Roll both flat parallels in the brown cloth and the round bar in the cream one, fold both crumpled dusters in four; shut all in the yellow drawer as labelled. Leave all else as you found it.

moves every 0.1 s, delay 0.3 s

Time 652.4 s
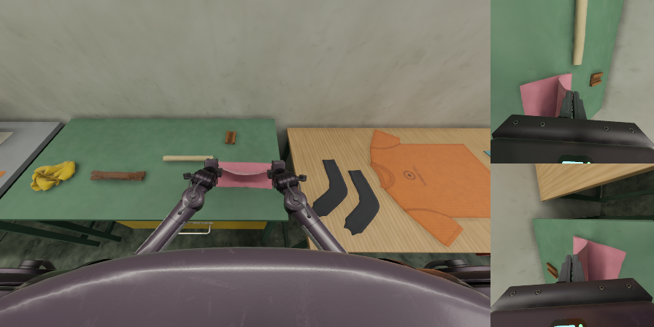C556 R535668357496571570504570429002e576621237 L467668359503571570503429571002e425620239 E500556

R501515490497502500500 L500514489497498500500e506502496
R500515490497502500500 L500515491497499500500
R500516490497501500500 L500516491497499500500
R500516492497501500500 L500516492498498500500
R500515494498502500500 L500515493498498500500
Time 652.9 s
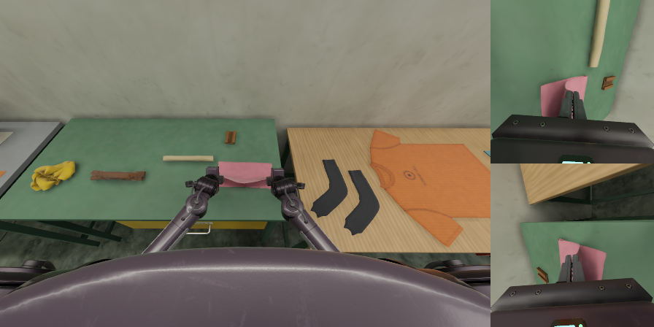C556 R535677351498575566502566425002e575621235 L467677353501575566501434575002e427621237 E500556

R499509496499501500500 L500509496498499500500
L500503498
hold
hold
hold
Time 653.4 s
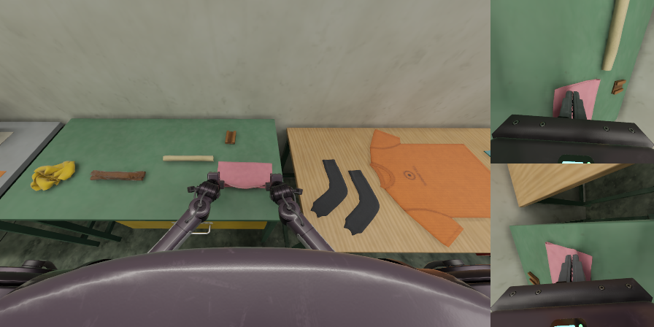C556 R535682349499577564501564423002e574621235 L467682351500577564499436577002e428621237 E500556

hold
L500499499
L500498498
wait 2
L500500499
hold
R500501498 L500500498
R501503495e497500497 L500503496
R501505492 L499505493
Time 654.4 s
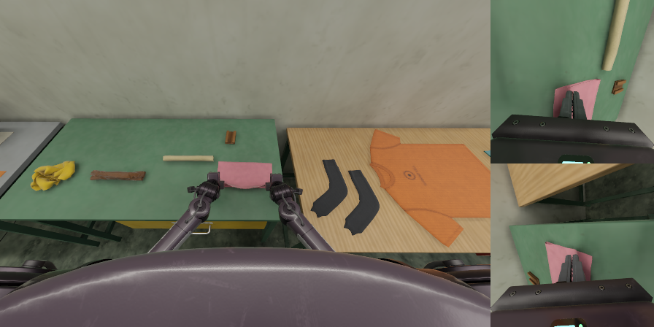C556 R535682349499577564501564423002e574621235 L467682351500577564499436577002e428621237 E500556

R501505491 L499505492
R501504493 L499504494
R500502496
hold
hold
